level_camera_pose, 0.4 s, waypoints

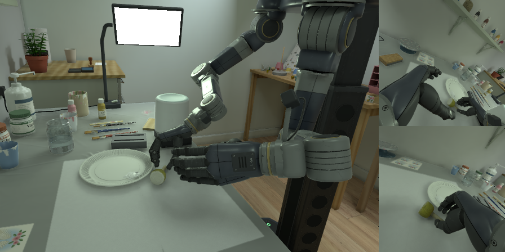R -62 406 692, -19 93 -32, -98 -19 3, 23, tips 15 28 125, 21 65 126, 4 66 126, -13 66 121, -28 68 109. L 37 247 485, -45 35 83, 88 0 48, 96, tips 15 12 122, 21 -105 124, 4 -107 125, -13 -106 121, -28 -104 102. Base. Camera 1196, 2 37 93, 100 -5 0
R485601423481593468402481503023t500500500i500500500m500500500r500500500l500500500 L509562371455535583588500548096t500500500i500500500m500500500r500500500l500500500 B500500500

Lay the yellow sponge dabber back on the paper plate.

R490572417481593468402481503023 Lt500501500
